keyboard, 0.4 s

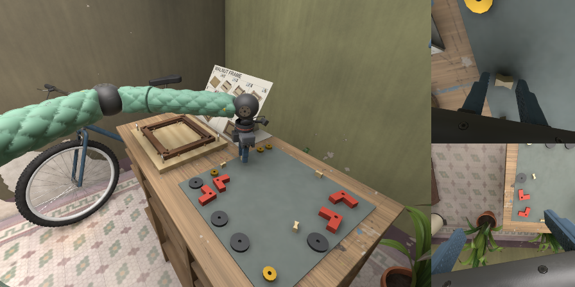R 320 37 247, 0 100 0, -77 0 64, 110. L 94 488 660, 0 100 0, 17 0 -98, 38. Base. Camera 519, -1 54 84, 100 3 0

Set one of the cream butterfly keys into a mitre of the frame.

L> x38
